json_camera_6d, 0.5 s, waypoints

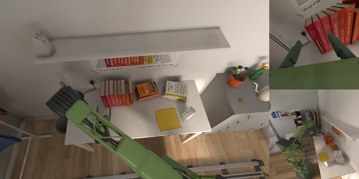R -249 148 1205, -7 -78 63, 98 4 17, 87. Base. Camera 2093, -2 -50 -87
{"arm": {"position": [-0.249, 0.148, 1.205], "rotation": [0.160, -0.630, -0.760, 0.984, 0.044, 0.171], "gripper": 0.087}, "base": [0.000, 0.000, 0.000]}

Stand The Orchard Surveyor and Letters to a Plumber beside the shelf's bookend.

{"arm": {"position": [-0.242, 0.169, 1.242], "rotation": [-0.014, -0.501, -0.865, 0.996, -0.080, 0.030], "gripper": 0.087}, "base": [0.000, 0.000, 0.000]}
